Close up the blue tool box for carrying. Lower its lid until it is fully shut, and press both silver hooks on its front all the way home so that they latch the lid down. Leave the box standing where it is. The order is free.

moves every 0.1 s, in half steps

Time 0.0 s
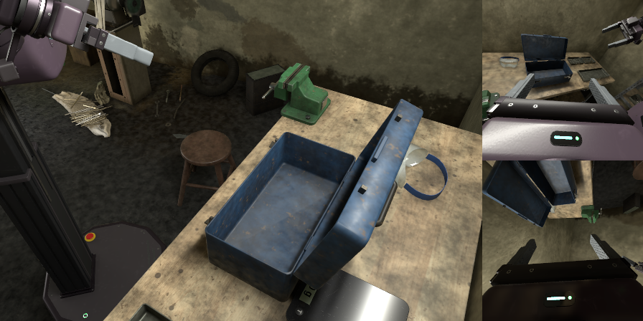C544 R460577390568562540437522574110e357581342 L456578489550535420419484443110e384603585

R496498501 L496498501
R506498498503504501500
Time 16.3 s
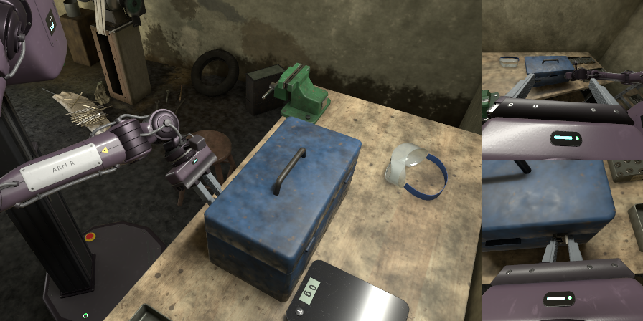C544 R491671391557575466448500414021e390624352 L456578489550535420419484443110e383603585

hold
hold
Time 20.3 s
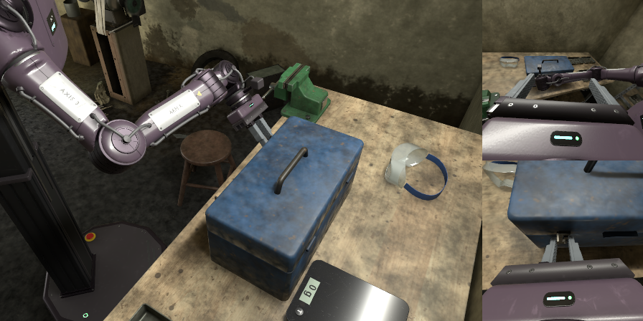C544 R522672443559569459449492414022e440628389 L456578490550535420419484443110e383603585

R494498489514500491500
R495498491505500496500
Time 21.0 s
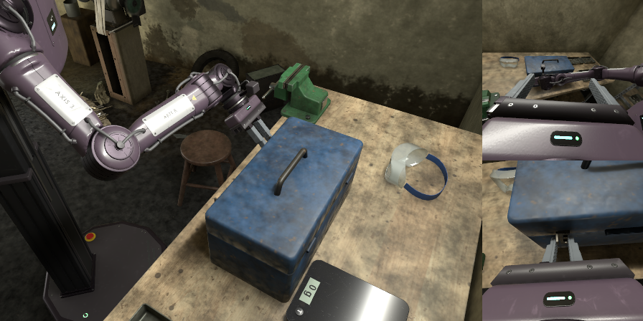C544 R521672442562569463449500414025e439628386 L456577490549535420419484443110e383603585

hold
R497498497500500500540
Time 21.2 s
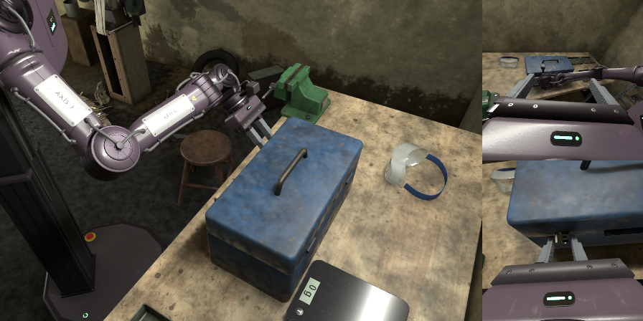C544 R522672442562569463449500414033e439628386 L456577489549535420419484443110e383603585

R491494503500500500540
R479488511500500500540
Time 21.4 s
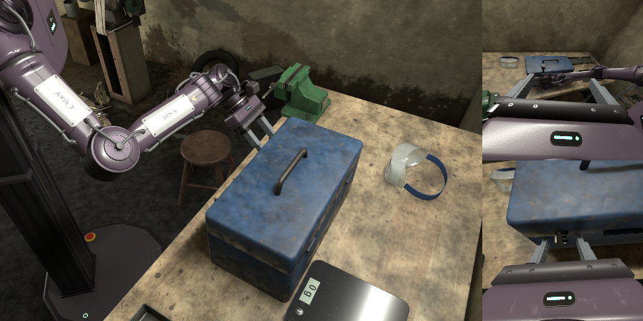C544 R521671442562569463449500414061e439628386 L456578490550535420419484443110e383603585

R459476522502500499540
R441462532500500500537
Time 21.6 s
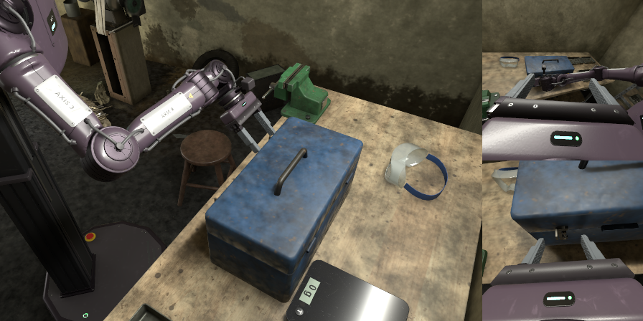C544 R517669444562570463449500414073e438628385 L456578490550535420419484443110e383603585

R436456534
R441456532
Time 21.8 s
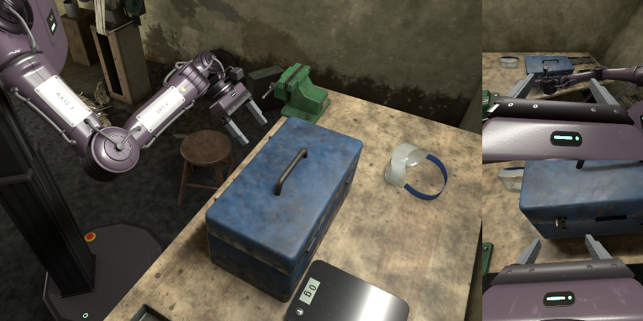C544 R510664448562569463449500414097e438629386 L456578490550535420419484443110e383603585

R456466525e499508517
R470476518e499508515
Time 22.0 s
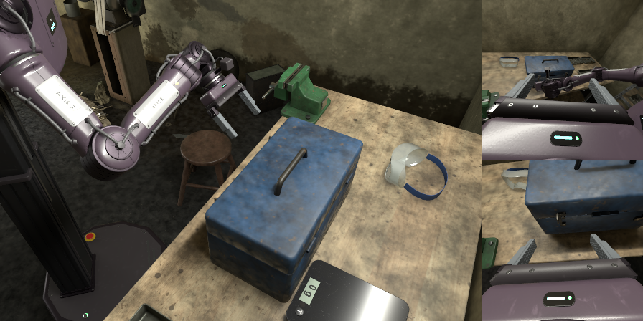C544 R505660452562569463449500414110e438629388 L456577490550535420419484443110e383603585

R484488508e499504511
hold
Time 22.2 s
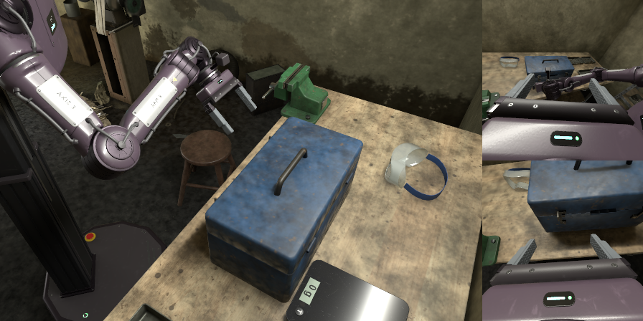C544 R503659453562569463449500414110e438630389 L456578490550535420419484443110e383603585

R497498497
hold
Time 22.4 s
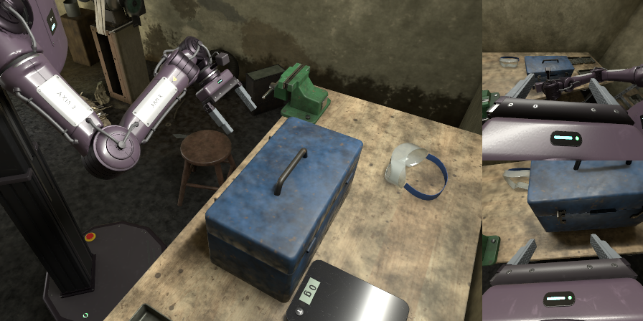C544 R503659453562569463449500414110e438630389 L456578490549535420419484443110e383603585

hold
hold
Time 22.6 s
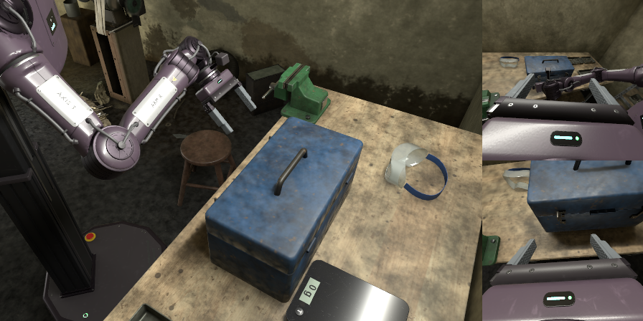C544 R503659453562569463449500414110e438630389 L456578490550535420419484443110e383603585

R499500498
hold
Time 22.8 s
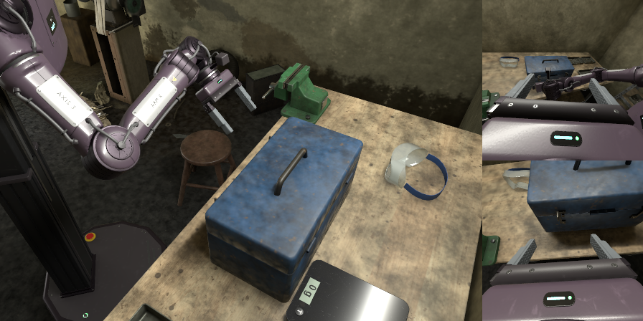C544 R503659453562569463449500414110e438630389 L456578490550535420419484443110e383603585

hold
